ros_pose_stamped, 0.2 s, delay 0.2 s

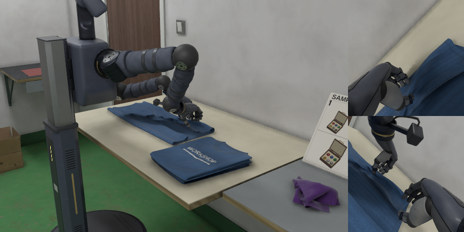R 419 -262 874, 38 12 -91, 87 29 40, 27, tips 15 26 124, 21 68 125, 4 68 125, -12 69 121, -28 71 109. L 498 -113 841, 2 0 -100, -98 18 -2, 26, tips 15 -26 124, 21 -67 125, 4 -67 125, -12 -68 122, -28 -70 109. Base. Camera -634 -1620 1489, 55 77 -32, 81 -58 -2
right_pose: {position: {x: 0.4194, y: -0.2622, z: 0.8738}, orientation: {x: 0.574, y: 0.792, z: 0.167, w: 0.122}}
right_gripper: {position: 0.0274}
right_thumb: {thumb_x: 0.0149, thumb_y: 0.0256, thumb_z: 0.1239}
right_index: {index_x: 0.0214, index_y: 0.0681, index_z: 0.1249}
right_middle: {middle_x: 0.0039, middle_y: 0.0680, middle_z: 0.1249}
right_ring: {ring_x: -0.0124, ring_y: 0.0685, ring_z: 0.1214}
right_little: {little_x: -0.0279, little_y: 0.0709, little_z: 0.1093}
left_pose: {position: {x: 0.4980, y: -0.1131, z: 0.8413}, orientation: {x: -0.639, y: 0.769, z: -0.009, w: 0.008}}
left_gripper: {position: 0.0259}
left_thumb: {thumb_x: 0.0149, thumb_y: -0.0263, thumb_z: 0.1243}
left_index: {index_x: 0.0209, index_y: -0.0673, index_z: 0.1250}
left_middle: {middle_x: 0.0041, middle_y: -0.0671, middle_z: 0.1251}
left_ring: {ring_x: -0.0125, ring_y: -0.0682, ring_z: 0.1217}
left_little: {little_x: -0.0280, little_y: -0.0700, little_z: 0.1094}
base: {forward: 0.0000, left: 0.0000, turn_left: 0.000}

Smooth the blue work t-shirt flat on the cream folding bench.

right_pose: {position: {x: 0.4194, y: -0.2625, z: 0.8739}, orientation: {x: 0.574, y: 0.792, z: 0.167, w: 0.122}}
right_thumb: {thumb_x: 0.0151, thumb_y: 0.0255, thumb_z: 0.1240}
right_middle: {middle_x: 0.0039, middle_y: 0.0680, middle_z: 0.1248}
right_ring: {ring_x: -0.0124, ring_y: 0.0686, ring_z: 0.1214}
right_little: {little_x: -0.0279, little_y: 0.0711, little_z: 0.1093}
left_pose: {position: {x: 0.4991, y: -0.1135, z: 0.8240}, orientation: {x: -0.641, y: 0.768, z: -0.006, w: 0.007}}
left_gripper: {position: 0.0261}
left_thumb: {thumb_x: 0.0146, thumb_y: -0.0258, thumb_z: 0.1237}
left_index: {index_x: 0.0209, index_y: -0.0674, index_z: 0.1250}
left_middle: {middle_x: 0.0041, middle_y: -0.0664, middle_z: 0.1244}
left_ring: {ring_x: -0.0125, ring_y: -0.0683, ring_z: 0.1217}
left_little: {little_x: -0.0280, little_y: -0.0699, little_z: 0.1094}
